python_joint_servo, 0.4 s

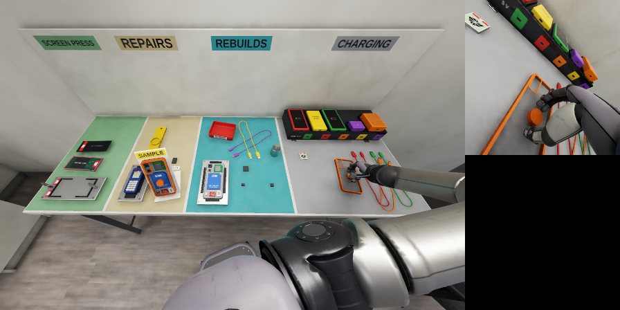R joints 30 117 89 93 26 0 -81, 229 -620 23, 0 0 -100, 75 -66 0, 38, tips 13 14 104, 20 65 105, 6 65 105, -9 34 55. Torso joints 805. Base. Head -21 55. Camera 117 -28 627, 54 -20 -82, -35 -94 0
arm.servo_j([0.532, 2.034, 1.562, 1.630, 0.455, 0.009, -1.422])
arm.gripper.move(0.038)
arm.move_thumb(0.013, 0.014, 0.104)
arm.move_index(0.020, 0.065, 0.105)
arm.move_middle(0.006, 0.065, 0.105)
arm.move_ring(-0.009, 0.034, 0.055)
torso.move(0.805)
base.move(0.000, 0.000, 0.000)
head.move(-0.362, 0.958)

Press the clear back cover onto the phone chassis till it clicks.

arm.servo_j([0.511, 2.030, 1.574, 1.627, 0.459, 0.006, -1.418])
arm.gripper.move(0.027)
arm.move_thumb(0.013, 0.019, 0.104)
arm.move_index(0.020, 0.060, 0.105)
arm.move_middle(0.005, 0.060, 0.105)
arm.move_ring(-0.008, 0.034, 0.055)
